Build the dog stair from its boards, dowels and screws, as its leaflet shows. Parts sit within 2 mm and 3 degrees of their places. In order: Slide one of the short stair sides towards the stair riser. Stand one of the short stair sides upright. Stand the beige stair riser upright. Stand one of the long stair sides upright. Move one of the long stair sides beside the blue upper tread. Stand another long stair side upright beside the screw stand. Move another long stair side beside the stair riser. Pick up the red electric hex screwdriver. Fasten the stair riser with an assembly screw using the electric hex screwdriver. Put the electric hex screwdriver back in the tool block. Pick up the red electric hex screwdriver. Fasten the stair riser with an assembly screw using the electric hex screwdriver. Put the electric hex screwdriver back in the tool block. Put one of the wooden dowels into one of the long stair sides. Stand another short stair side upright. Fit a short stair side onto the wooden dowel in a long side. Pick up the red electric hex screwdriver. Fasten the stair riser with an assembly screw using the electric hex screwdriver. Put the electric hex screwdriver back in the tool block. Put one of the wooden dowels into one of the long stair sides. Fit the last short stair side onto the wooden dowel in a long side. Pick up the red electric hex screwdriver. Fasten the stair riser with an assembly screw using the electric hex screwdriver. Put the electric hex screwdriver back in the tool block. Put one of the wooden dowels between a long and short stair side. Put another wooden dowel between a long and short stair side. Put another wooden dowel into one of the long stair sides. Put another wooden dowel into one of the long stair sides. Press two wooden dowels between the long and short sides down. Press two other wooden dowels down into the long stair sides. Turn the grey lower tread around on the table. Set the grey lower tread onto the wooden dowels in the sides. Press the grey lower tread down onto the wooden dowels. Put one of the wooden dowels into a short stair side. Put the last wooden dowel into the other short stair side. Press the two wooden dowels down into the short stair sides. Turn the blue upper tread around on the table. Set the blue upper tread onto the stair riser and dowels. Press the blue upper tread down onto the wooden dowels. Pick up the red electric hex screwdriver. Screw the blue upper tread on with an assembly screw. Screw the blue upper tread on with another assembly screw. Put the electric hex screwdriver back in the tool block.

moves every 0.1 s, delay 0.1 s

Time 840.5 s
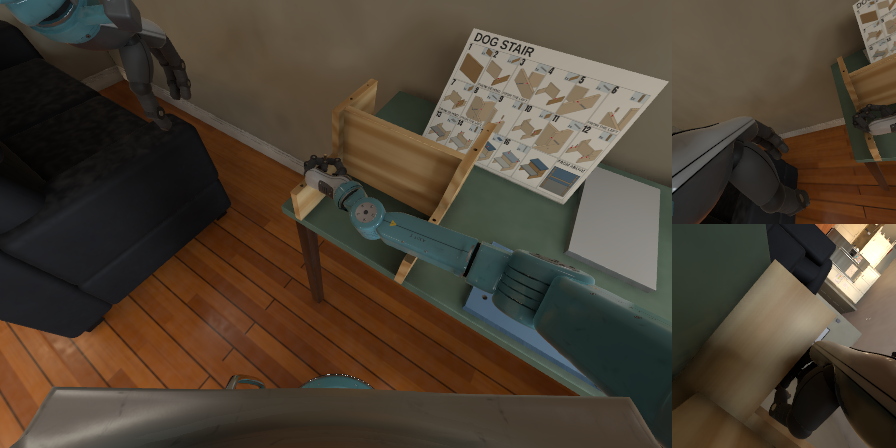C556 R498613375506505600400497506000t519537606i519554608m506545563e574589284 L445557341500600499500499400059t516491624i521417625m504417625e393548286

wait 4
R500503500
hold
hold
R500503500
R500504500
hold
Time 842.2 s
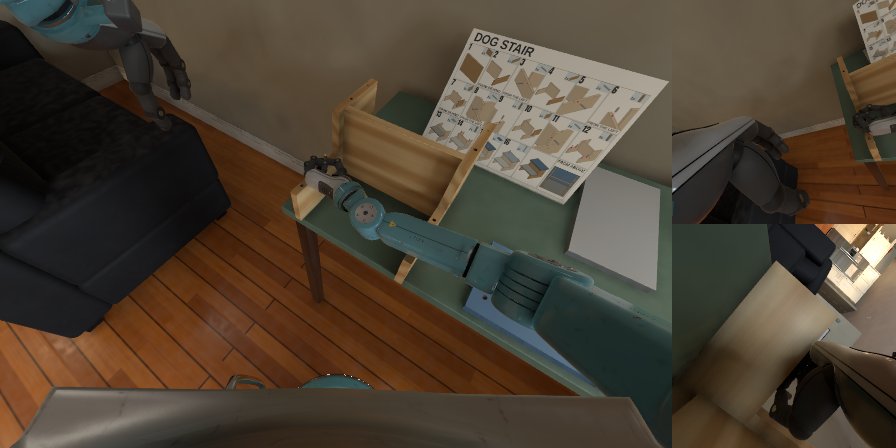C556 R498613375506506600400497506000t518536606i519554608m506545563e574589284 L445557341500600498500498400059t516491624i521417625m504417625e393548286

Rt500498500i500503500
Rt500496501i500503500
Rt500492501i499511500m500499504
Ri498513499m500498507
Ri498512499m500498508
Ri498507499m500500506
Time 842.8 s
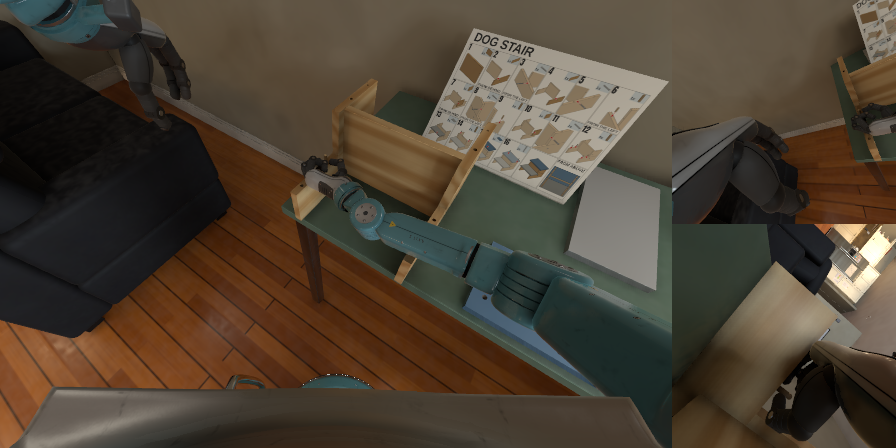C556 R498613375506506600400496506012t518528607i518567607m506543568e574589284 L445557341500600499500499400059t516491624i521417625m504417625e393548286

Rm500501504
R500497499m500501503
R500490497i500499500
R500479495500501500500i500498501
R499470492498501501500i500496501
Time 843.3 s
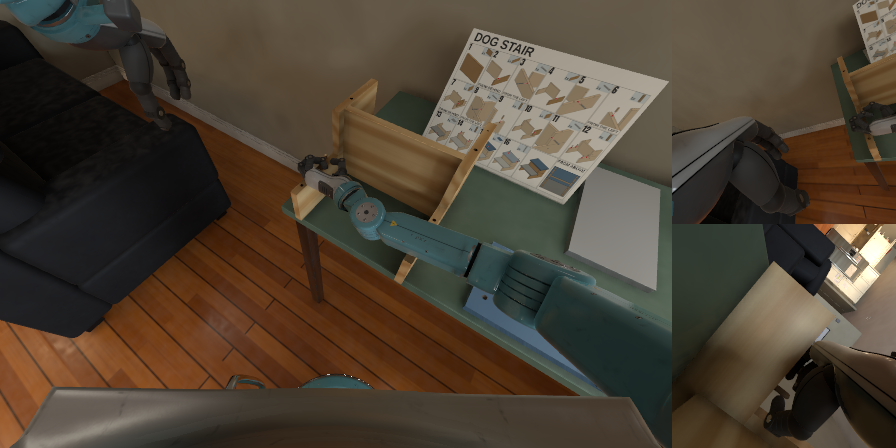C556 R498611374506506600400497506016t518527607i517571607m506544574e577588284 L445557341500600498500498400059t516491624i521417625m504417625e393548286

R499467492495503504500i500496501
R498470493490506506500
R499474495486507508500i500498500
R498476495484507508500
R499476495484508508500e498481514
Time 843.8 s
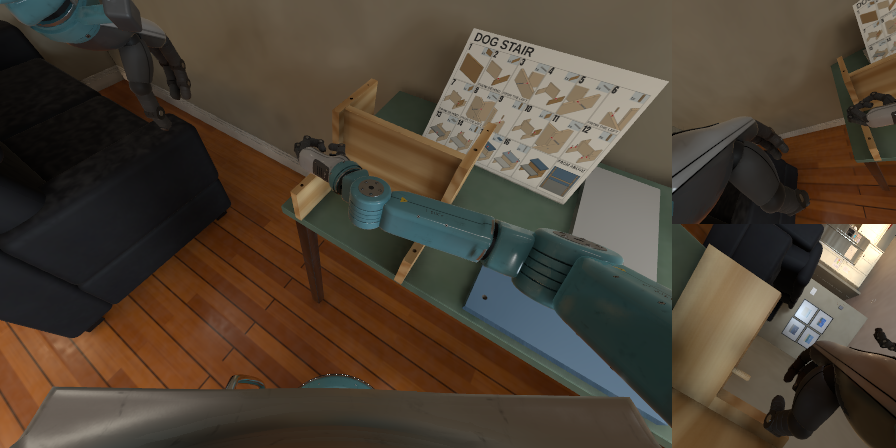C556 R498596371513523597402489515013t518527607i517567608m506544574e581580290 L445557341500600498500498400059t516491624i521417625m504417625e393548286

R498476495485508508500e495482513
R498476496485508509500e494484512
R499476496485508509500
R500476497485508508500
R499477496485508508500
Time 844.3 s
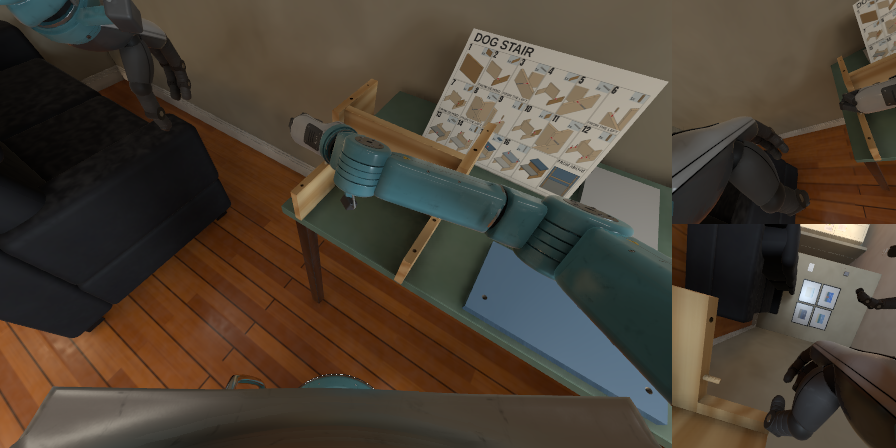C556 R497586368520548586407482531013t518527607i517567608m506544574e578573296 L445557341499600498500498400059t516491624i521417625m504417625e393548286

R499477496485508508500
R499477497485508508500
R500482498489506506500
R500491499494503503500
hold
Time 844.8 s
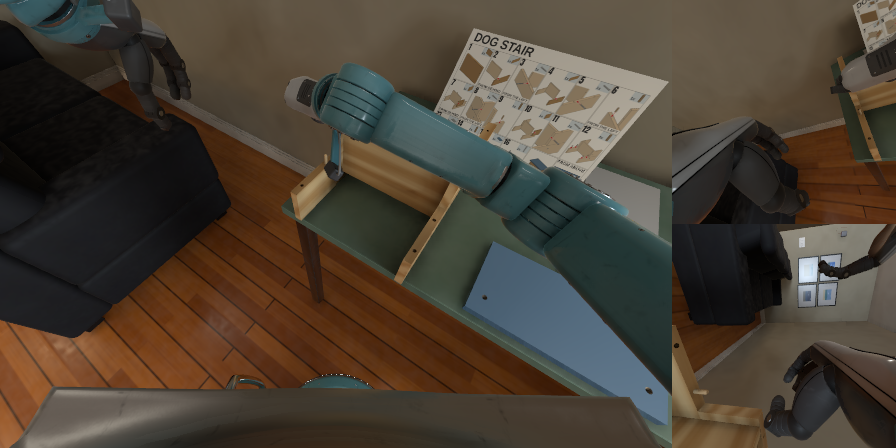C556 R497576366522570568414480548013t518527607i517567608m506544574e573567300 L445557341500600498500498400059t516491624i521417625m504417625e393548286

hold
B500500499
R500500500 B498497492
B496491478
B493484463
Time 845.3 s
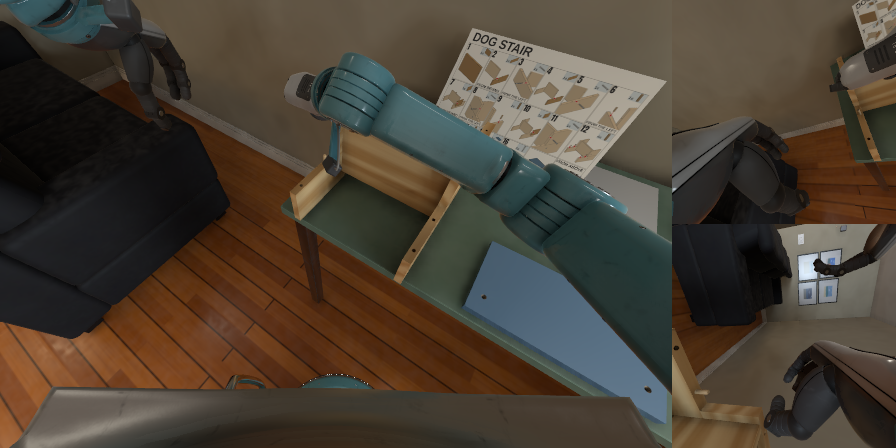C556 R497575366522571567415481549013t518527607i517567608m506544574e573566300 L445557341500600498500498400059t516491624i521417625m504417625e393548285

B489479450
B487476439
B485473432
B485472430
B485473432
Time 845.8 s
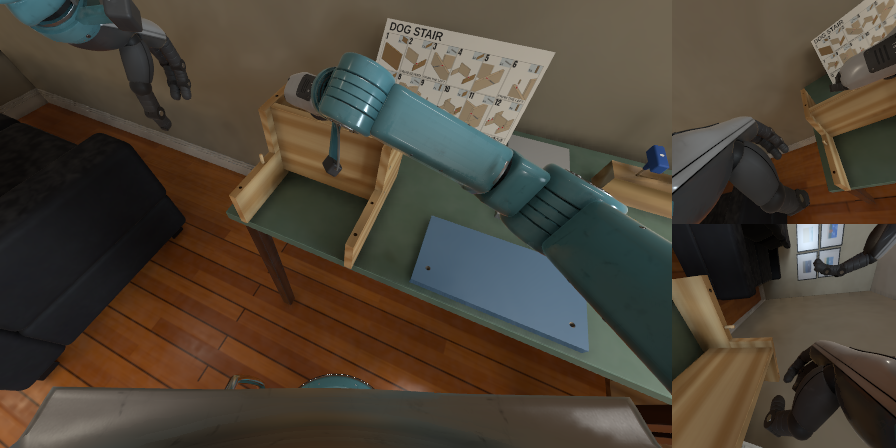C556 R497575366522571567415481549013t518527607i517567608m506544574e577566297 L445557341500600498500498400059t516491624i521417625m504417625e396548288

B486475436
B488478444
B491482456
B494488470
B498494485
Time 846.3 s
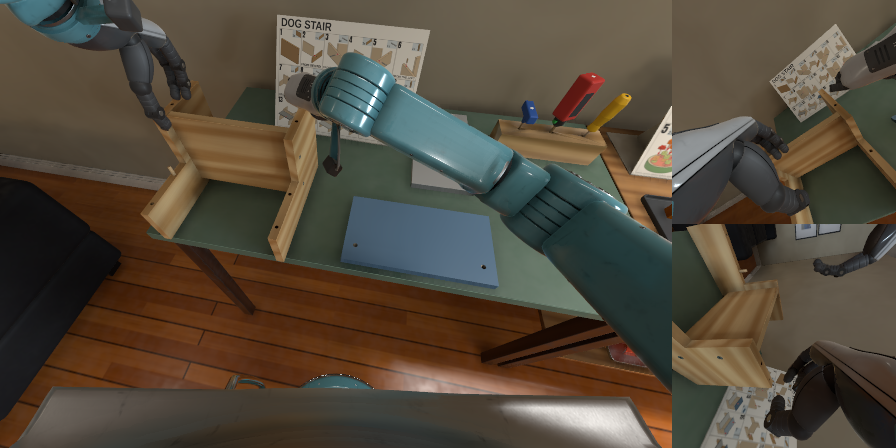C556 R497575366522571567415480549013t518527607i517567608m506544574e572566300 L445557341499600498500498400059t516491624i521417625m504417625e392548286

hold
hold
hold
hold
hold
